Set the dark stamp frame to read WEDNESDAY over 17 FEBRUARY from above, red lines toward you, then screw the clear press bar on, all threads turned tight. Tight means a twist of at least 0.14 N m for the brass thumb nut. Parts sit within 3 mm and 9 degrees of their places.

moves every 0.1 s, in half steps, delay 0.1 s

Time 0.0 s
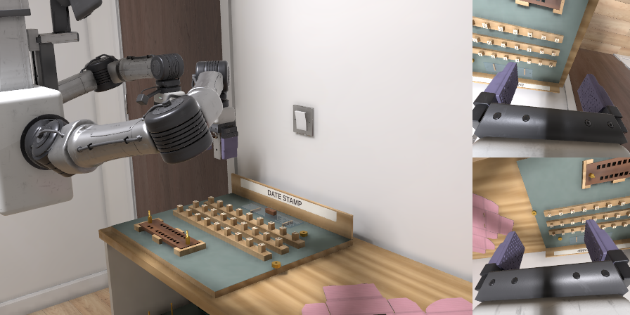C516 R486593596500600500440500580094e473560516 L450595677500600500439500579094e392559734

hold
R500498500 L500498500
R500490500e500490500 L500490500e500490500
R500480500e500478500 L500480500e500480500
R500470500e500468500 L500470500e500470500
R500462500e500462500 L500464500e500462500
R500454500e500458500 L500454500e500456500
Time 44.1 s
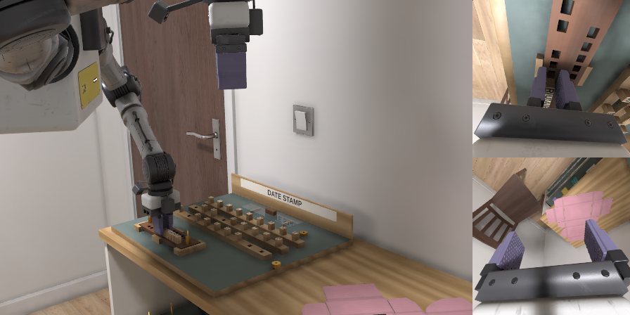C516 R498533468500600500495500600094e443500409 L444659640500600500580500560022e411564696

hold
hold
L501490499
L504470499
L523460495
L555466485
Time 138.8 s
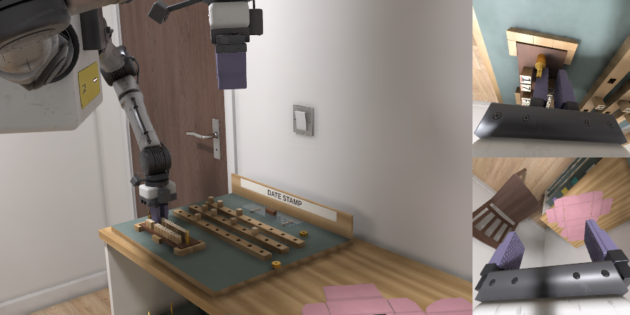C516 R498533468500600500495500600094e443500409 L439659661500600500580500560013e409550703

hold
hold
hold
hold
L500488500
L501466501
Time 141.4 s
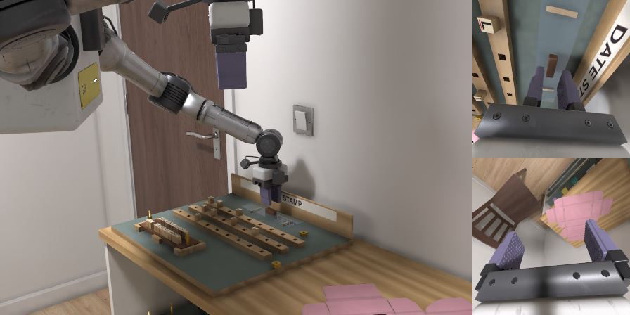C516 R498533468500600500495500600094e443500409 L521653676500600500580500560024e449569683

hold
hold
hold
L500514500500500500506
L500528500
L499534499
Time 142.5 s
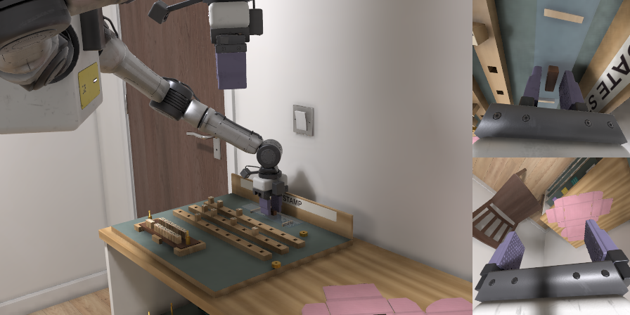C516 R498533468500600500495500600094e443500409 L521661676500600501581500559030e451573679

hold
hold
L500500500500500500470
hold
hold
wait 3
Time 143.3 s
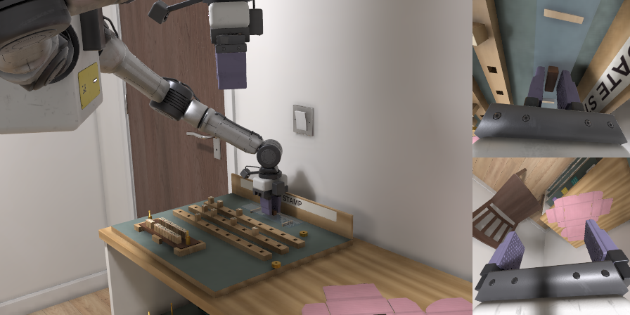C516 R498533468500600500495500600094e443500409 L521661677500600500581500559018e451573679

hold
hold
L500488500
L499466499
L490442496e480464537
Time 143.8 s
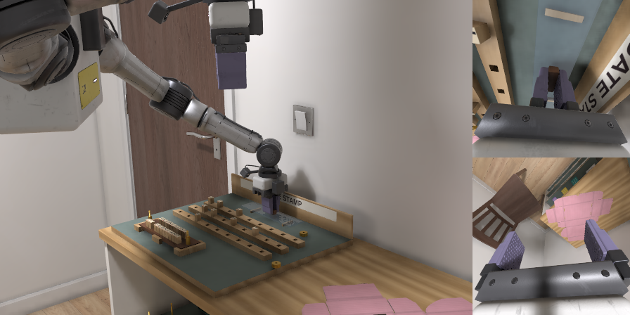C516 R498533468500600500495500600094e443500409 L521660676500600500581500559013e451573680

L473426490e466452551
L446436477
L420464464
L403488455
L397498453
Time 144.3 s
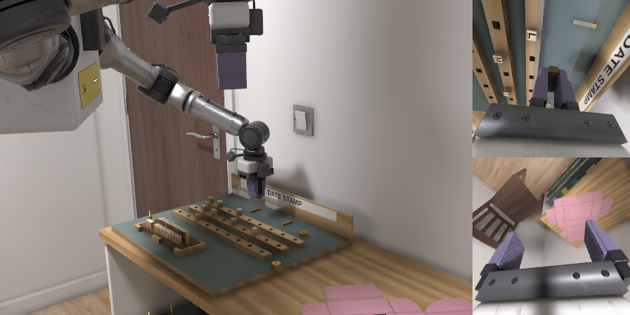C516 R498533468500600500495500600094e443500409 L508646670500600501581499559013e440563691

L396500451
L394502452
L394502452
L396500454
L397500453
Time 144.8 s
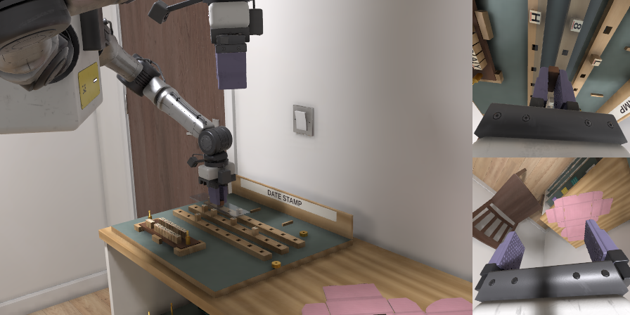C516 R498533468500600500495500600094e443500409 L480646658500600501581500559013e425557699

L397500453
L399502454499498501500
L404502457
L421504463
L442510473
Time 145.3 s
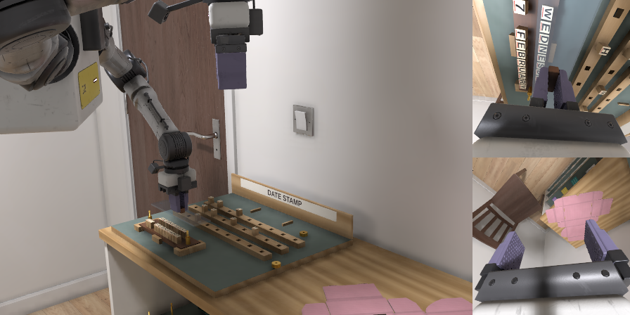C516 R498533468500600500495500600094e443500409 L453646646500600500580500560013e416554701

L468512484
L489508494
L497504500
hold
L500500500
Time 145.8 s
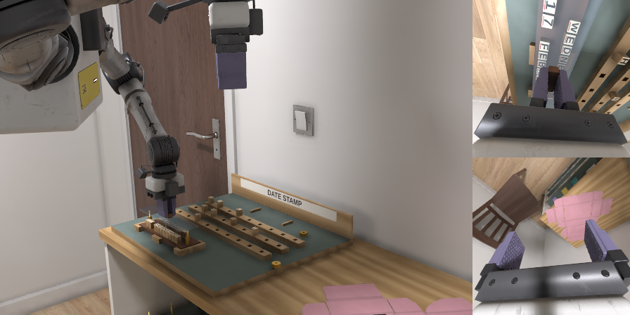C516 R498533468500600500495500600094e443500409 L447648643499600500580500560013e413555701

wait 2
L500502500
L501506501
L500510500
L500514500
L500516500
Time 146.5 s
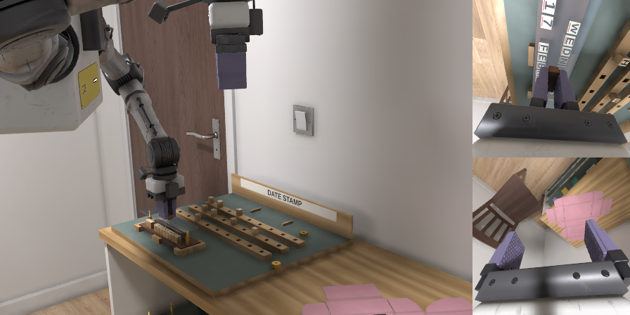C516 R498533468500600500495500600094e443500409 L447649643499600500580500560013e413556700

L500516500
L500516500
L501512499
L501506499
L501502501
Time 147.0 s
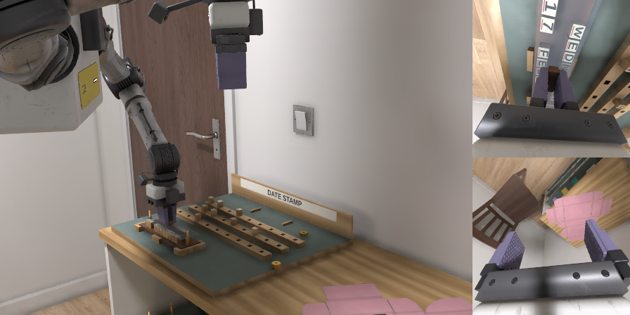C516 R498533468500600500495500600094e443500409 L447654643499600500580500560013e414559699

L500500503500500497500
hold
L500502500
L500502500500500500516
hold
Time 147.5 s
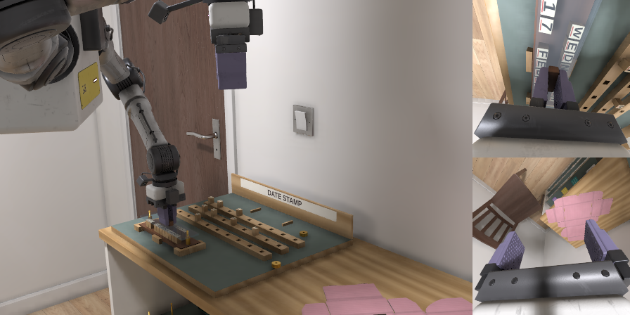C516 R498533468500600500495500600094e443500409 L447654643500600501580499560013e413559699

hold
hold
hold
hold
L500496500
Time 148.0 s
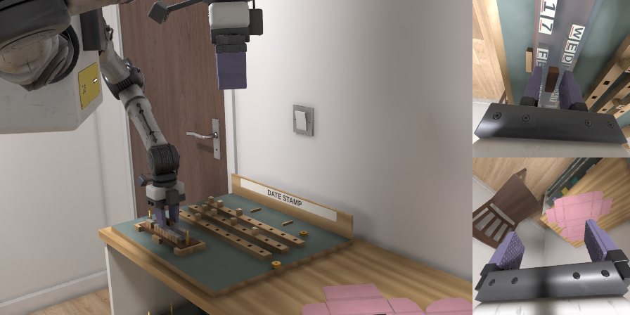C516 R498533468500600500495500600094e443500409 L447654643500600501580499560029e413559699

L500480500
L504464496
L523466483
L546478466e530518490
L568490450499498501500
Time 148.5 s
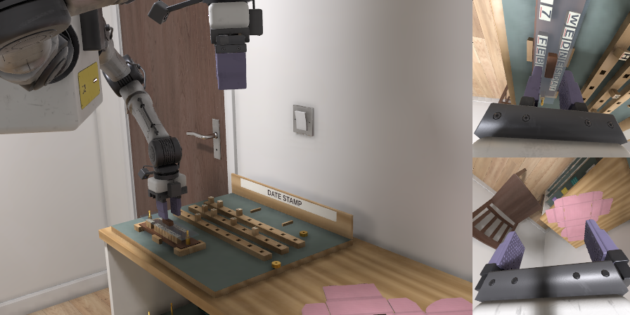C516 R498533468500600500495500600094e443500409 L450648641500600501580499560029e414557700

L582496441
L588498436500496500500
L590500437
L590500437500496500500
L590500437
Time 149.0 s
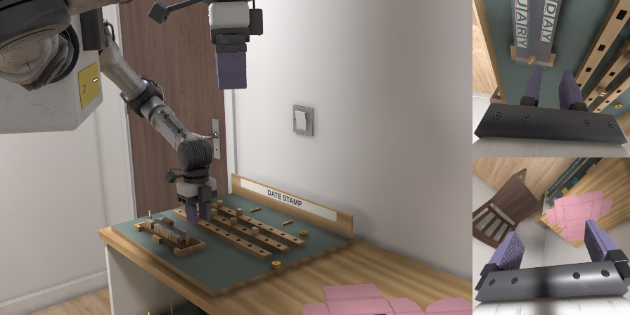C516 R498533468500600500495500600094e443500409 L473647625500600500578500562029e428571690

L588500436500498500500
L588500436499498499500
L590498437500496497500
L590498437501496499500
L588500436500496500500
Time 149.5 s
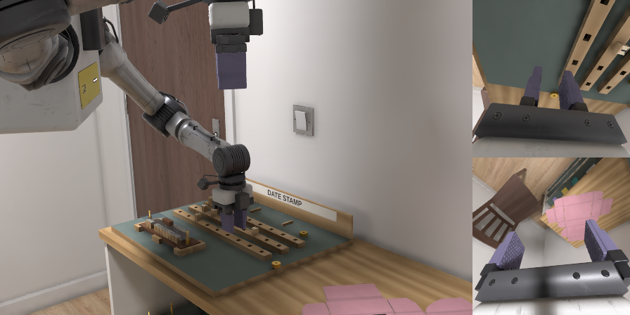C516 R498533468500600500495500600094e443500409 L497647607500600500576500564029e446583673

L587502437
L581512443500498500500
L571522450
L547532465
L524536482500498497500
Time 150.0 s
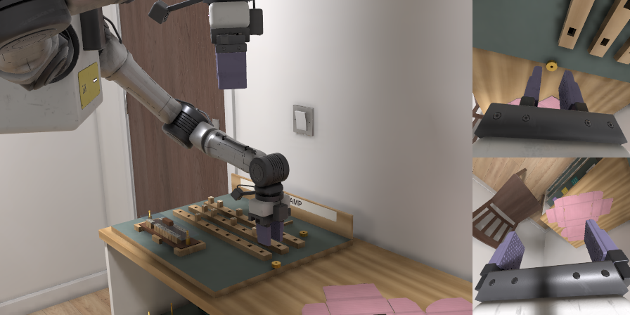C516 R498533468500600500495500600094e443500409 L518650592499600500575501566029e463587652

L507528496
L500514500
L500504500500500500500
hold
hold
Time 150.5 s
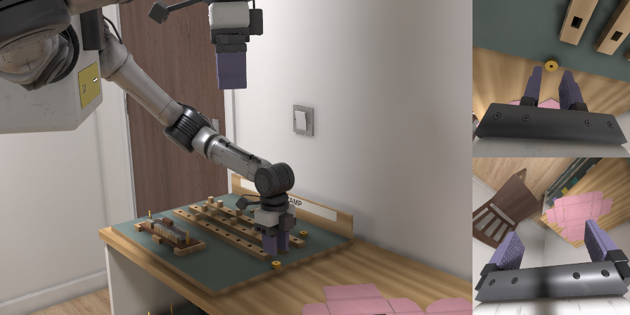C516 R498533468500600500495500600094e443500409 L520655591500600500575500567029e464589647

hold
L499520501
L499540501e500504489
L499546501
L503536500
L500524500
